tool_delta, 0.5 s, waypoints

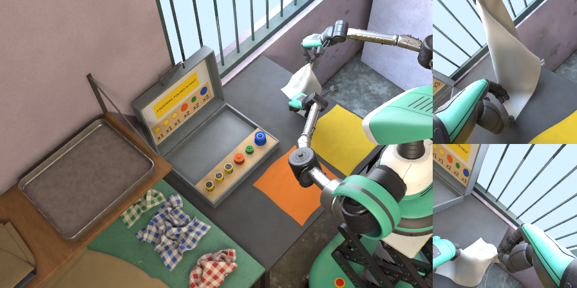R 222 1550 1405, -4 100 -3, -79 -2 62, 0, tips 16 37 123, 22 46 124, 6 43 124, -10 43 56, -22 42 51. L 192 1732 1286, 3 100 5, 57 2 -82, 36, tips 15 -21 124, 24 -72 125, 6 -72 125, -10 -41 66, -21 -39 60. Base. Camera 1751, -8 83 55, 100 10 0

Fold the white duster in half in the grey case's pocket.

R500500500t502524489i497489495m498491494r500500500l500500500 L500500503t499499501i500500500m500499500r500500500l500500500 B500500500
